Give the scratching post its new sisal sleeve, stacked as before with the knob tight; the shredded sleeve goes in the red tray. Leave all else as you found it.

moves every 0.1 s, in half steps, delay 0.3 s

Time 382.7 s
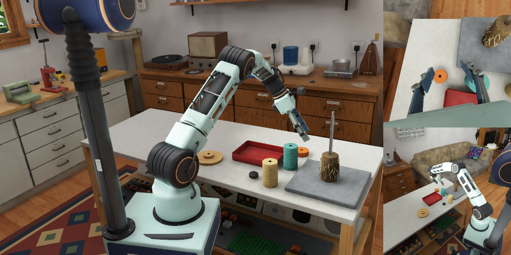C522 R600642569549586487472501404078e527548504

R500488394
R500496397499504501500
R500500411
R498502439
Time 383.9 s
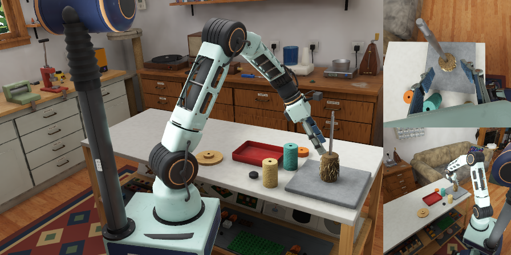C522 R599636528547587484468500405078e517530482

R523544492
R524542491
R519534494501500499485
R512524495
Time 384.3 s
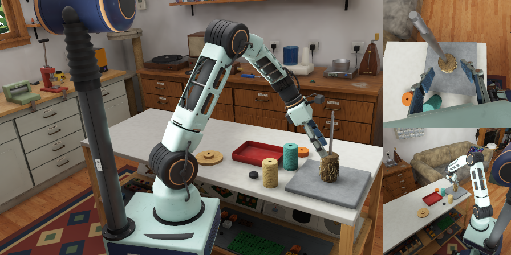C522 R602642527547587483468499405078e522534483

R507514496
R504506499500500500500
hold
hold
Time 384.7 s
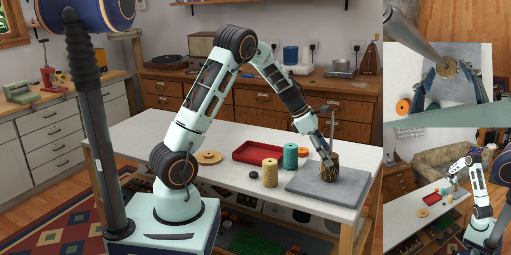C522 R606649526548586484468500405063e525536485

R500500500500500500482
hold
hold
hold
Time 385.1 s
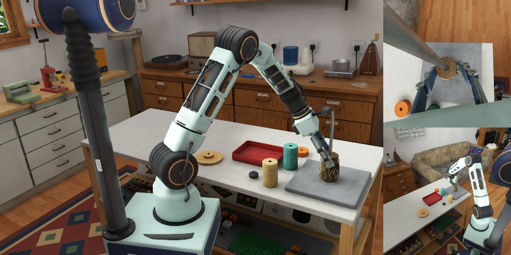C522 R606649525548586484468500405063e525536485

hold
hold
hold
hold
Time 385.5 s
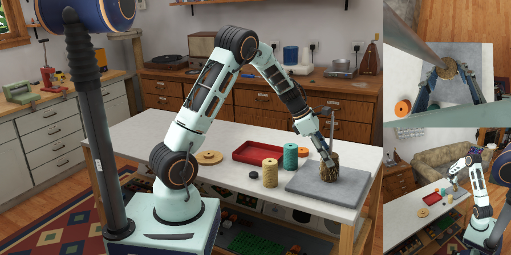C522 R606649525548586484468500405054e525536485

R500488500
R500472500
R500446500
R500424500
R500410500
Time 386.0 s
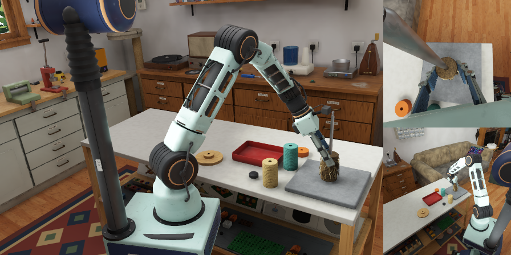C522 R606647526548586484468500405054e525536485

R500402500
R500400500e476480476
R503398500e480482478
R503398500
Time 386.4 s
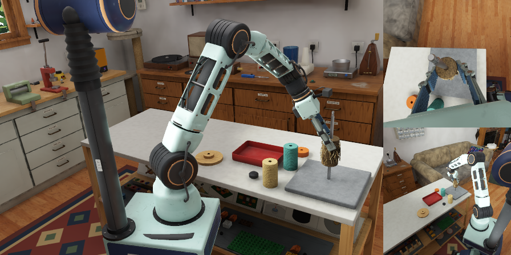C522 R606627525547587484468500405054e517530480

R500402500
R500400500
R501400499
R501408501
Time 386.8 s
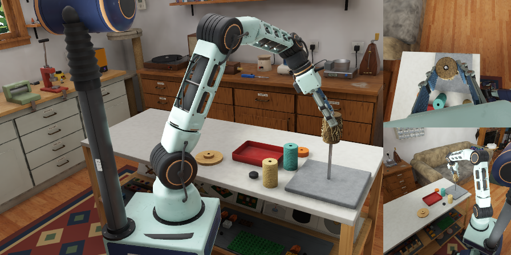C522 R606608526547587484468500405054e514527476

R500420500
R501442499
R501464499
R501484501
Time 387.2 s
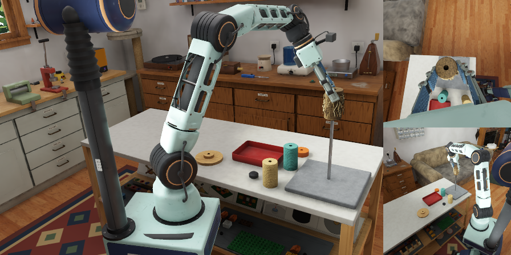C522 R606587526547587484468500405054e510525475

hold
hold
hold
R493498510
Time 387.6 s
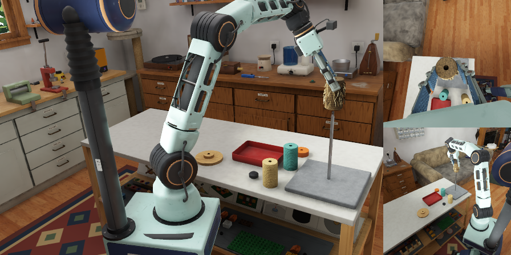C522 R606580526547587484468500405054e510525476

R481496523
R463504545
R446514563e498504518
R439530572
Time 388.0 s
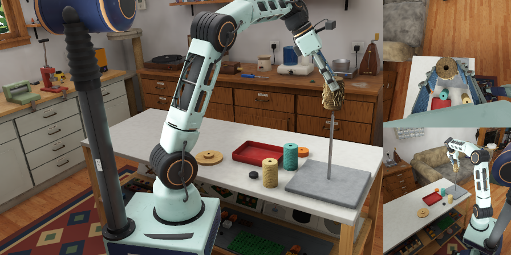C522 R604580528547587484468500405054e510525477

R439544572
R442554570
R443558568501500501500
R445562564
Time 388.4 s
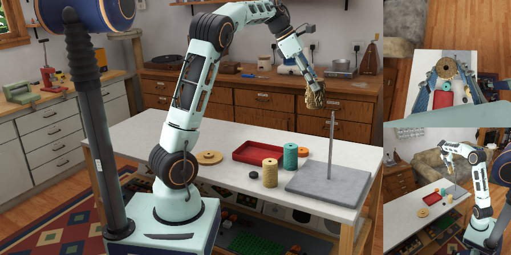C522 R594585541548586483468500405054e509526480

R446566563
R448572562
R449574560
R452576557e511526542
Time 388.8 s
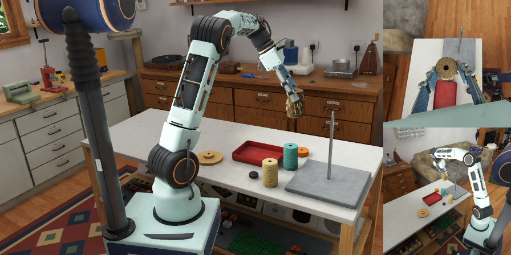C522 R581598555547586484467500405054e509529488

R452576555e512530543
R454580553e509532549
R455582552e505534550
R458584549e504538551
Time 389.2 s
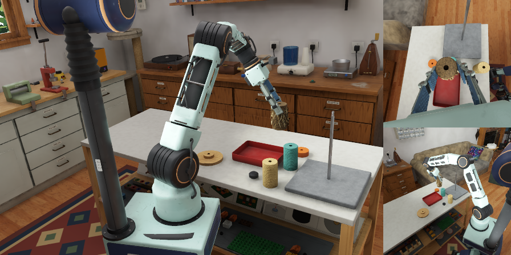C522 R570615569547587483467500405054e510534497

R460586548e502542552
R464586544e501544551
R469584537e501544545
R478572523e503536533
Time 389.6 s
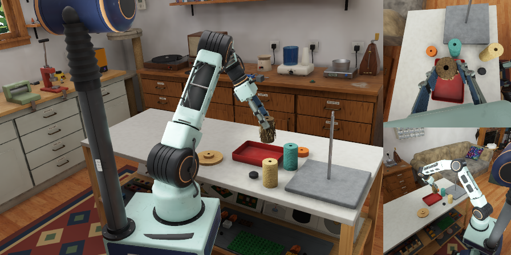C522 R561633580547587483467500406054e512542509

R490552509
R497532503
R500518500
hold
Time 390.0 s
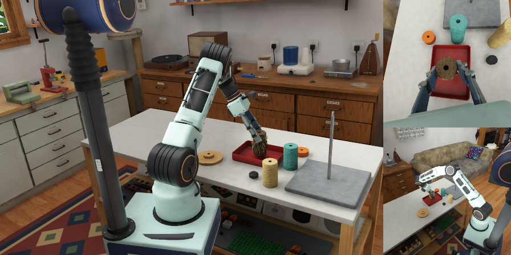C522 R555651587547586483467500405054e512552519

hold
R500500500
hold
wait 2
R500500500500500500511
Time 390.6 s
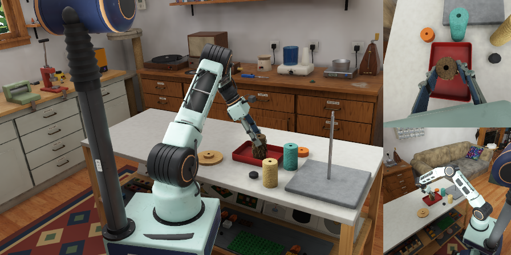C522 R555653587547587484467500405054e513553520

hold
hold
hold
R499496501500500500513
R494490503
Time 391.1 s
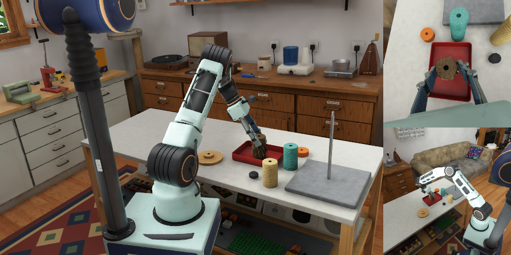C522 R555654587547587484468500405065e513553520

R484474504
R474450502
R471436489
R477438466
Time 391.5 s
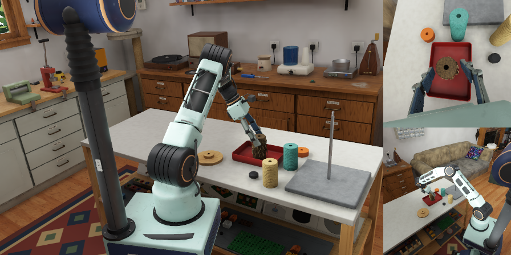C522 R554653587547587484468500405078e512553520

R487454441
R498474418e494444435
R504492404
R506504400
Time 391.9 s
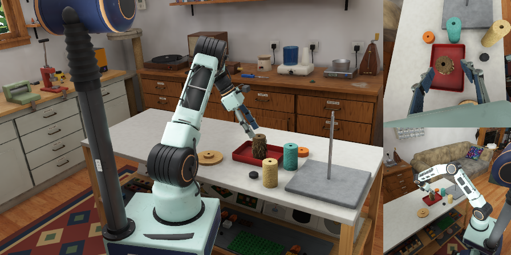C522 R549641584547587484468500405078e508545515

R503510400
R501514401
R497516402
R494514411
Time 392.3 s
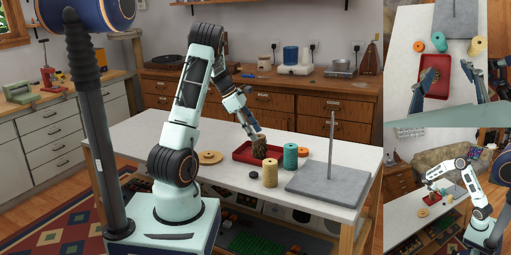C522 R549638564548586485468501405078e505533500

R493510425
R495506450
R496504472
R498504489
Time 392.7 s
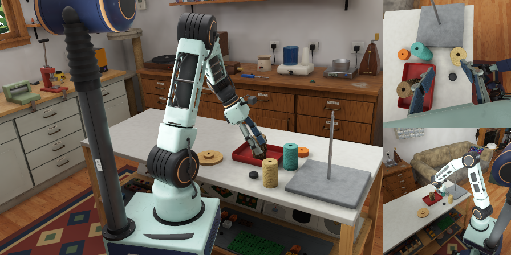C522 R548641543548586485468501405078e499525488

hold
hold
hold
R504506499e511504500
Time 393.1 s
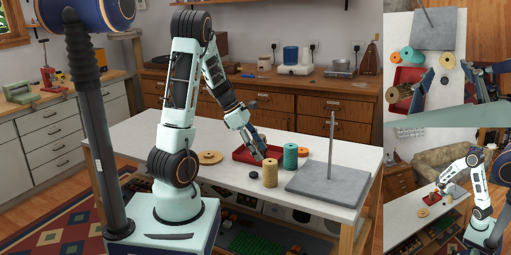C522 R548642536548587484468501405078e496523484

R510516496
R520532490
R523544487
R525542488
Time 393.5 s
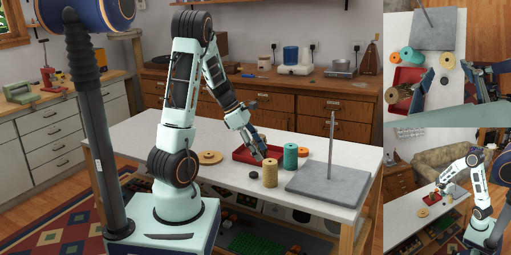C522 R548642536547587484468500405078e497523484

R520534492500500500485
R514524495
R509516498
hold
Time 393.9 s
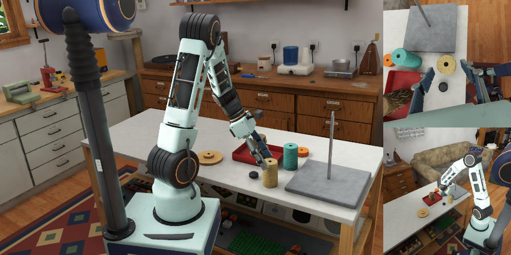C522 R553652533547587484467500405078e503527488

hold
hold
R500500500500500500482
hold
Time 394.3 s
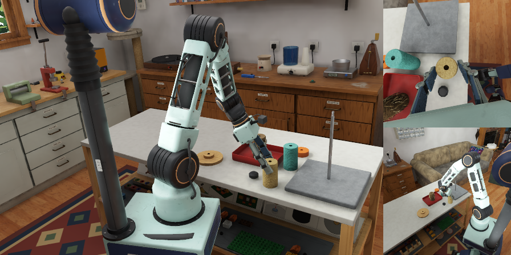C522 R555655533547587483467500405063e505528489

hold
hold
hold
hold
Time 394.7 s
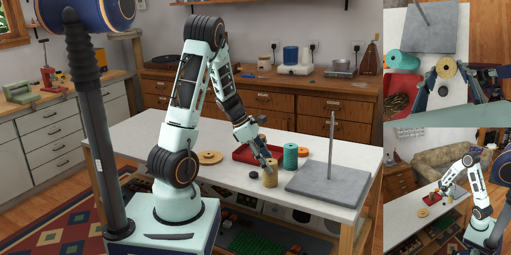C522 R555654533547587484467500405054e505528489

hold
hold
R500486500
R501466499
R504438499
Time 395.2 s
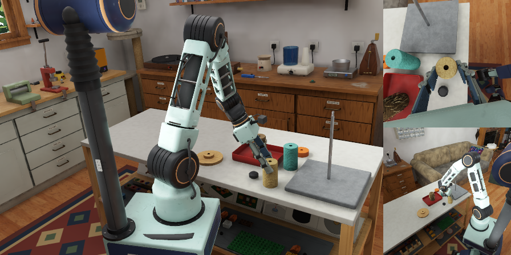C522 R555654533547587484467500405054e505528489

R508414500
R516396499
R523394495
R530394494
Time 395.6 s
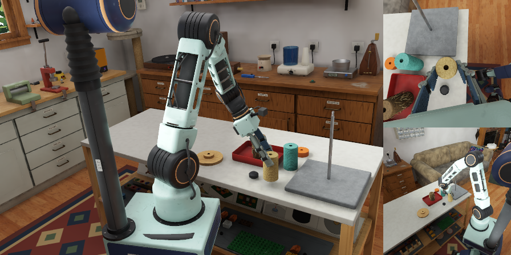C522 R555645532547587484468500405054e501525485

R536396494
R541400495
R548402494
R554404494
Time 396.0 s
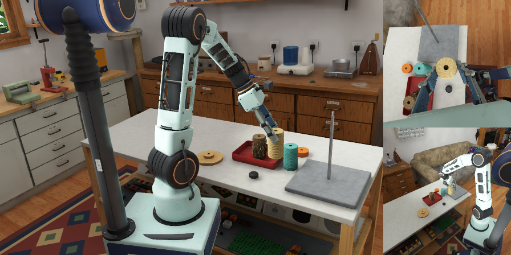C522 R562618531547587484468500405054e491520473

R561406493
R568412492
R573420490
R581428488e544510509
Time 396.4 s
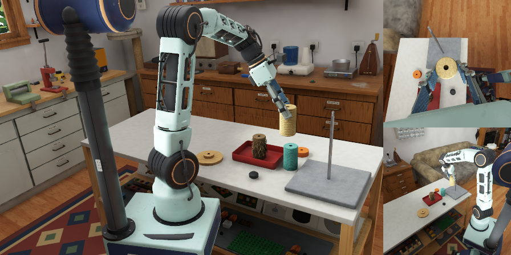C522 R572600530547587484468500405054e490519471

R587440488
R595464486
R591488490
R568504492
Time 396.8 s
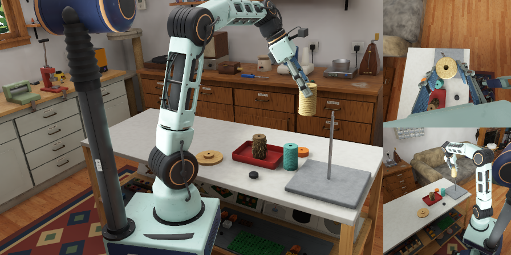C522 R591581527546587484467500405054e499522474

R538512495
R514508498
hold
hold
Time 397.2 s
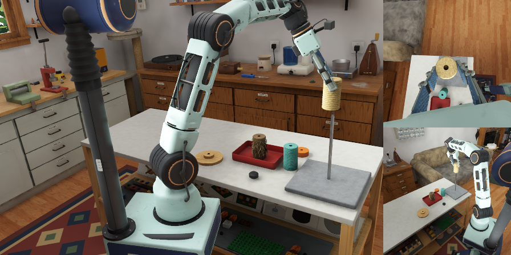C522 R605580525546587483467499406054e508525477

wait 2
R500506500
R500514500
R500518500
R499520501
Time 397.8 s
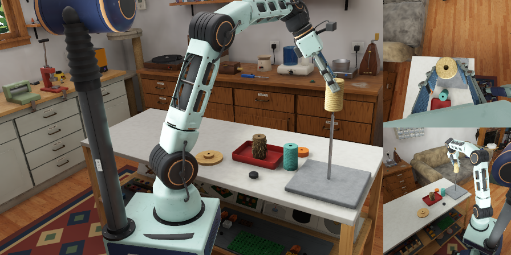C522 R606582525547587484468500405054e509525477

R499532501
R500548500
R500568500
R500582500
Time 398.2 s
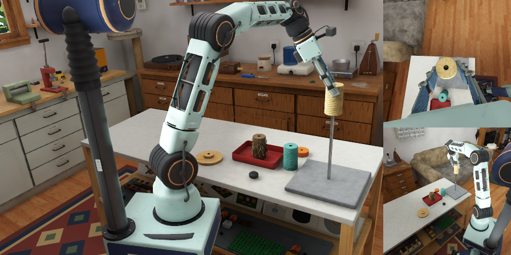C522 R606587525547587484467500405054e509525477

R500590500e515508502
R500592500
R499592499
R499590501
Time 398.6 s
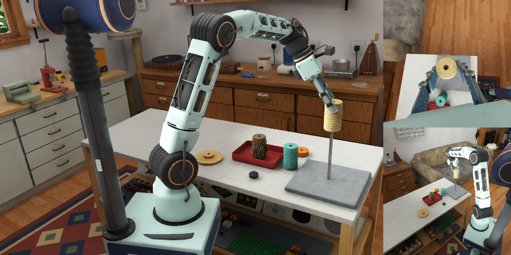C522 R606602526548586483467500405054e510526478

R500592500
R500592500
R499592499
R499588499e530524518
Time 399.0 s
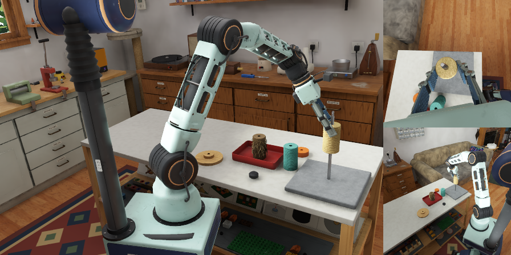C522 R606625526547586483467500406054e516530481

R497572500e528522515
R499556501
R499534501
R500518500
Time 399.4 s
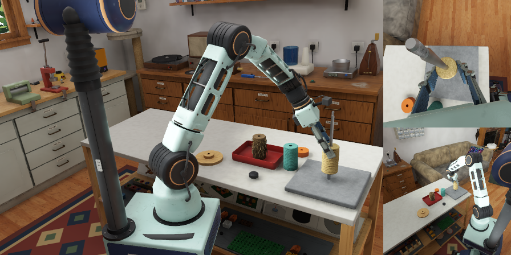C522 R606644525547587483467500406054e522535486

hold
hold
R500500500
hold
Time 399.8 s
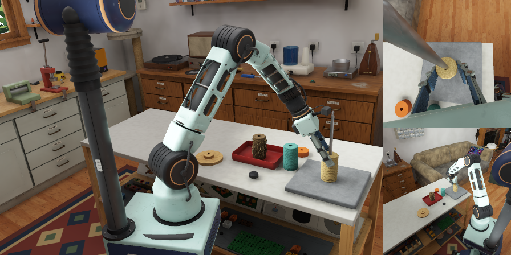C522 R606649526548586484467500405054e523536487

hold
hold
R500500500500500500511
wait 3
R500500500500500500517
R493496501
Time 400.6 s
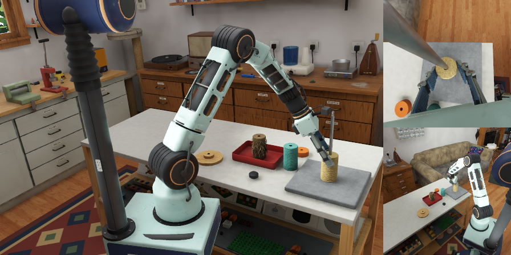C522 R606649526548586484467500405065e523536487

R483488505
R467472517500498500500
R455456531500496500500
R453448549500496500500
